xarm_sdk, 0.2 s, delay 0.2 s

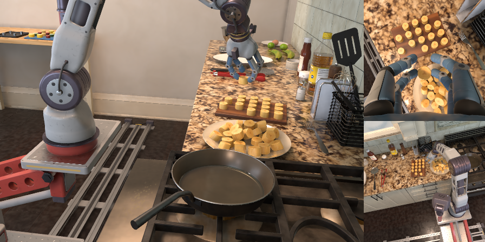R 832 176 1103, 23 44 -87, 88 -47 0, 26, tips 18 -21 147, 18 21 146, -18 22 147, -18 -22 147. Base. Camera 742 -936 1398, -10 91 -40, 99 12 3
arm.set_servo_cartesian([832.0, 175.9, 1102.7, -179.7, -29.6, 61.7])
arm.set_gripper_position(175)
arm.move_thumb(18.4, -21.2, 146.9)
arm.move_index(18.4, 20.8, 146.3)
arm.move_middle(-18.4, 21.6, 147.0)
arm.move_ring(-18.4, -21.9, 146.9)
base.move(0.0, 0.0, 0.0)

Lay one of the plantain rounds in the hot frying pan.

arm.set_servo_cartesian([832.0, 176.0, 1102.4, -179.7, -29.6, 61.7])
arm.set_gripper_position(178)
arm.move_thumb(18.4, -21.1, 147.1)
arm.move_index(18.4, 21.4, 147.2)
arm.move_middle(-18.4, 18.6, 145.0)
arm.move_ring(-18.4, -17.9, 144.9)
base.move(0.0, -68.1, 0.0)
